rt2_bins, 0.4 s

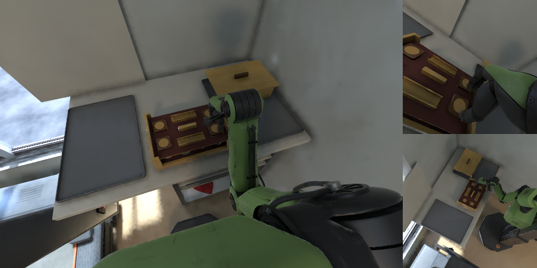R 453 -163 132, 4 -2 -100, 100 -2 4, 54, tips 15 12 124, 24 81 125, 6 81 125, -10 41 65. Base. Camera 118 -18 601, 52 -14 -84, -26 -97 0

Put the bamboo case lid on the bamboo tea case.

0 128 128 128 128 128 128 114 128 128 128 128 128 128 128 128 128 128 128 128 128 128 105
